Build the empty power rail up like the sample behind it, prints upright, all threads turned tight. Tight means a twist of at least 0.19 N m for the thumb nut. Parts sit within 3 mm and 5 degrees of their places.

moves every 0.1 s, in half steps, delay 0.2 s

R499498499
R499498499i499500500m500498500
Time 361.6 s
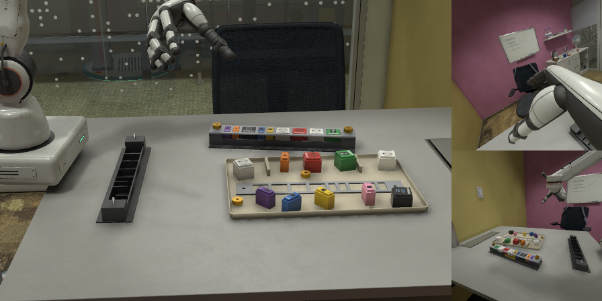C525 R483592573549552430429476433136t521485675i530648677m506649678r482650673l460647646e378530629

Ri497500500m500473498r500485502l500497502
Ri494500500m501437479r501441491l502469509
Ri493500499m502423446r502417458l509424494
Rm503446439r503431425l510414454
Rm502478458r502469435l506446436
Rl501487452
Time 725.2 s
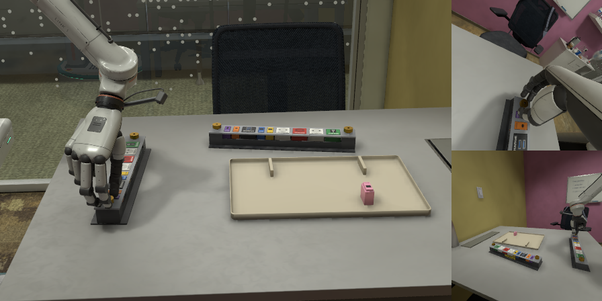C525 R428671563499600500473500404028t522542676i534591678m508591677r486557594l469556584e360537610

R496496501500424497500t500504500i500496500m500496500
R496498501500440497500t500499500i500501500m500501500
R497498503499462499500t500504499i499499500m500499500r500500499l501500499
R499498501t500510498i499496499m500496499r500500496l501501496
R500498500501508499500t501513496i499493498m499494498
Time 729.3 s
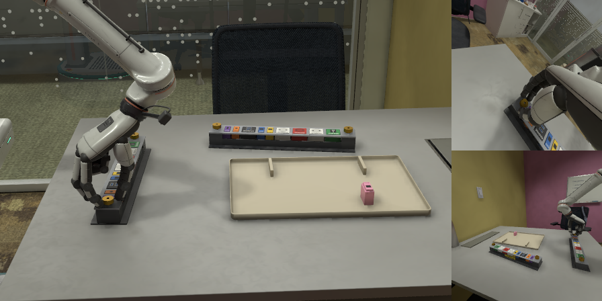C525 R428671563500600501411500455028t521542676i534591678m509591678r486557593l470555584e374547603

R497496503499402499500
R497496503499404499500
R497498503499406499500t500504500i500495500m500495500
R497498503499412499500
R496498501500426497500t500504500i500495500m500495500
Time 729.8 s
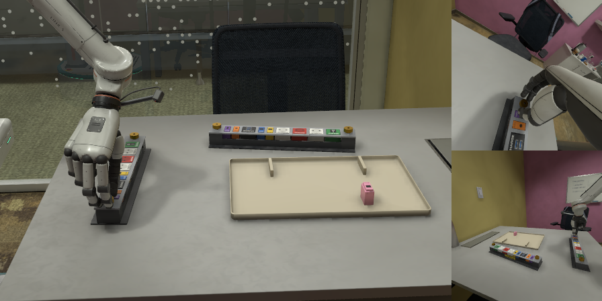C525 R428671563499600500482500402028t521542676i534591678m509591678r486557594l470555584e356535610

R496498501500442497500t500501500i500499500m499500500
R497498503500460497500t500504499i500498499m500498499r500500499l500501499
Rt501509497i499496498m500496498r500500496l500501497
R500498500500508500500t501512497i499494498m500494498l501501496
R500496500500530500500t501510497i499494498r500500496l501501496
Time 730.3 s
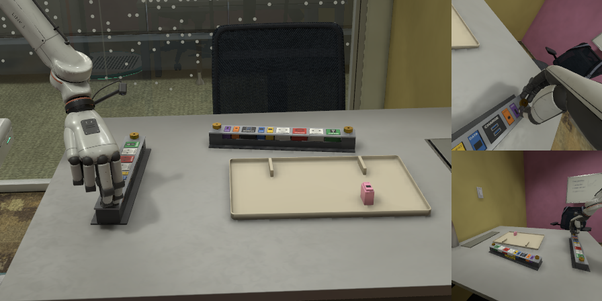C525 R427671564499600499544500410019t521546676i534586678m509586678r486557593l470555584e342530610

R501496499500550500500i499494498r500500496l501501496
R501498499500570500500t502510497i499494498m500493497r500500496
R501498499500584500500i499494499m500494498r500501496l500501497
R501498499500590500500t502511497r499501496l500501497
R501498499500596500500
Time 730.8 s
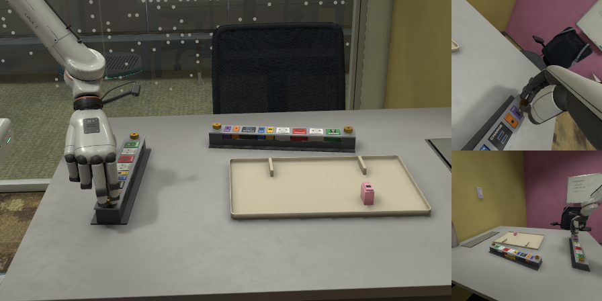C525 R428671564500600500511500401016t521548676i534585677m509585677r486557587l470557578e349532611

R501498499501598501500t502512497r499501496l500501497
R501498499501598501500
R501498499501600501500
R500498497501600501500t503511497r500502499l500501499
R499498499501600501500t503510497i499496498m499495497r500502499
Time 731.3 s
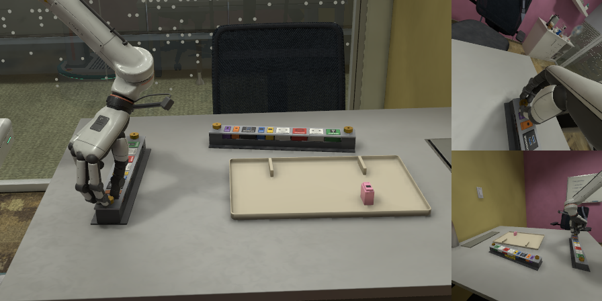C525 R428671564500600500429500429015t520548676i534584678m509585678r486558581l469559573e368542607

R499498499501600499500t503509498m499495498r500502499
R497498497501600499500t502508498m500496498r500502499
R497498497503598500500t502510497i498494498m500496498
R497498497503596500500t502511497m500495498
R496498498501586499500t501506498i499497499m500498499
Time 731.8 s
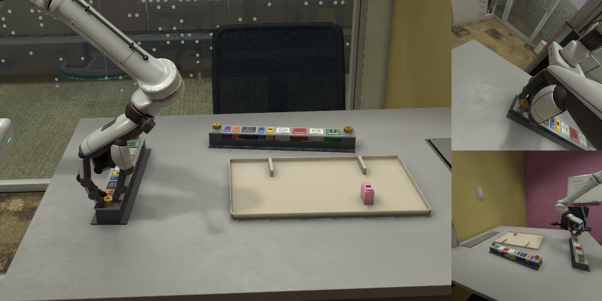C525 R428671563500600499401500515015t521548676i534585677m508584677r486561580l469560573e379554595

R496498498501570499500t500499500i501500500m500500501r500499500
R497496500503546497500i501501500m500501500
Rt501499500i500502500m500502500
R497498500500492497500t501498500i500503500m500503500
R497500500499466499500t500497500i500503500m500503500
